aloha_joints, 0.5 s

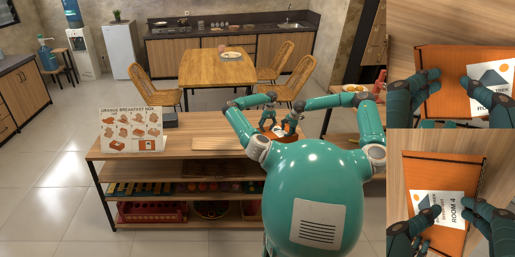R joints 138 36 -104 93 -82 53 50, 542 77 901, 30 21 -93, -76 -54 -36, 30, tips 0 -23 145, 12 24 147, -12 24 147. L joints 112 63 -77 91 -83 89 -13, 559 189 896, 1 1 -100, 41 -91 0, 28, tips 0 23 146, 12 -22 146, -12 -22 147. Torso joints 387. Base. Camera -889 245 1813, 80 25 -54, 26 -96 -6
[1.954, 1.101, -1.337, 1.588, -1.449, 1.551, -0.222, 0.22, 0.000, 0.023, 0.146, 0.012, -0.022, 0.146, -0.012, -0.022, 0.147, 2.406, 0.624, -1.817, 1.620, -1.439, 0.925, 0.877, 0.24, 0.000, -0.023, 0.145, 0.012, 0.024, 0.147, -0.012, 0.024, 0.147, 0.387, 0.000, 0.000, 0.000]

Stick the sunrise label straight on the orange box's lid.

[1.942, 1.097, -1.341, 1.580, -1.448, 1.540, -0.231, 0.22, 0.000, 0.023, 0.146, 0.012, -0.021, 0.147, -0.012, -0.022, 0.146, 2.406, 0.620, -1.815, 1.607, -1.444, 0.921, 0.875, 0.12, 0.000, -0.023, 0.145, 0.012, 0.019, 0.146, -0.012, 0.017, 0.146, 0.387, 0.000, 0.000, 0.000]
